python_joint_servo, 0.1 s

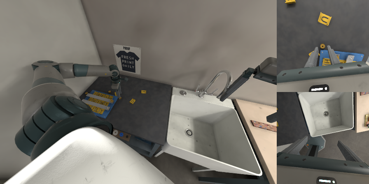R joints 115 36 -93 114 -67 92 -101, 504 -138 416, 0 0 -100, 0 -100 0, 128. L joints 24 81 -45 113 -107 74 -24, 427 525 63, 0 0 -100, -81 -58 -1, 38. Torso joints 861. Base. Head 39 48. Camera 116 51 705, 52 42 -75, 63 -78 0
right.servo_j([2.009, 0.623, -1.627, 1.995, -1.165, 1.607, -1.771])
right.gripper.move(0.128)
left.servo_j([0.411, 1.407, -0.777, 1.967, -1.865, 1.299, -0.421])
left.gripper.move(0.038)
torso.move(0.861)
base.move(0.000, 0.000, 0.000)
head.move(0.680, 0.840)

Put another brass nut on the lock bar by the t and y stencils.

left.servo_j([0.392, 1.381, -0.786, 1.936, -1.891, 1.277, -0.363])
